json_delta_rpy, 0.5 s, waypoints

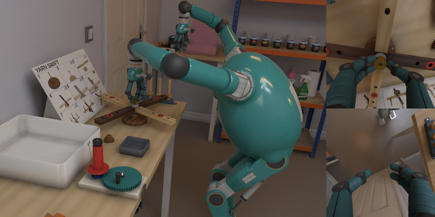R 420 -320 237, 1 1 -100, 41 91 1, 42, tips 0 -30 145, 12 29 147, -12 29 147. L 505 257 109, 0 1 -100, 32 95 1, 20, tips 0 20 145, 12 -18 146, -12 -18 146. Base. Camera 78 1530 617, 21 -90 -38, -97 -25 6

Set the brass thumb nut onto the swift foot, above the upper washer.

{"right": {"position": {"x": -0.1, "y": -0.2, "z": 0.0}, "thumb": {"thumb_x": 0.0, "thumb_y": 0.3, "thumb_z": 0.0}, "index": {"index_x": 0.0, "index_y": -0.2, "index_z": -0.1}, "middle": {"middle_x": 0.0, "middle_y": 0.3, "middle_z": -0.1}}, "left": {"position": {"x": 1.3, "y": -2.7, "z": -0.4}, "rotation": {"roll": -0.4, "pitch": 0.5, "yaw": -61.6}, "grip": 0.04, "thumb": {"thumb_x": 0.0, "thumb_y": -23.9, "thumb_z": -10.9}, "index": {"index_x": 0.0, "index_y": 17.3, "index_z": -6.8}, "middle": {"middle_x": 0.0, "middle_y": 15.6, "middle_z": -5.9}}, "base": {"forward": 0.0, "left": -0.1, "turn_left": 0.0}}
